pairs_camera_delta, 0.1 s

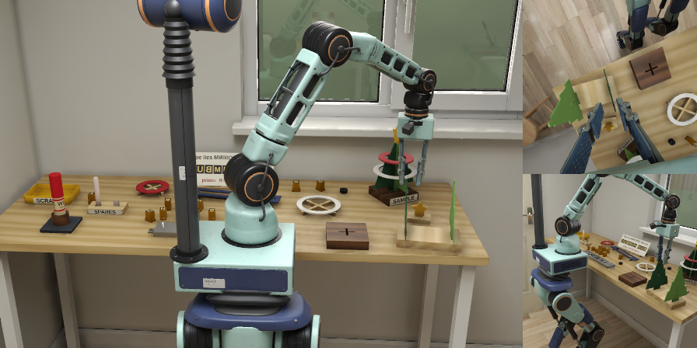R 422 9 1762, 0 93 37, -98 -8 20, 32. Base. Camera 1658, -1 -93 -37

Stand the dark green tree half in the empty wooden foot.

position x=+0 y=+13 z=+5 rotation rx=+0.0 ry=+0.1 rz=-0.1 | base forward=+0 left=+0 turn_left=+0.0
